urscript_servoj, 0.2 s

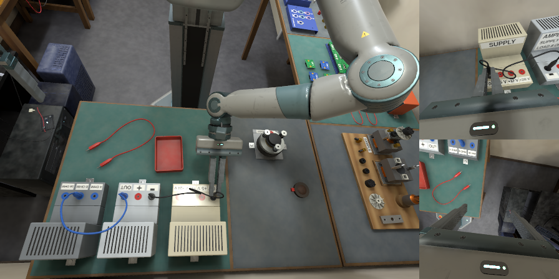R joints 31 80 -28 125 -95 97 -141, 422 -473 233, 0 0 -100, 0 -100 0, 128. L joints 86 14 -133 115 -164 83 -48, 622 65 87, 79 0 -62, 1 -100 0, 10. Torso joints 801. Base. Camera 757 -42 722, -43 13 -89, 1 99 14
servoj([0.5341, 1.4003, -0.4926, 2.1825, -1.6648, 1.6927, -2.4526]) # right
rq_move(0) # right
servoj([1.4945, 0.2398, -2.3263, 2.0138, -2.8664, 1.4473, -0.8362]) # left
rq_move(234) # left
set_torso([0.801])
set_base([0.000, 0.000, 0.0000])

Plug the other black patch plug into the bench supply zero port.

servoj([1.4962, 0.2251, -2.3487, 2.0027, -2.8666, 1.4386, -0.8138]) # left
rq_move(254) # left
set_base([0.000, 0.000, -0.0003])
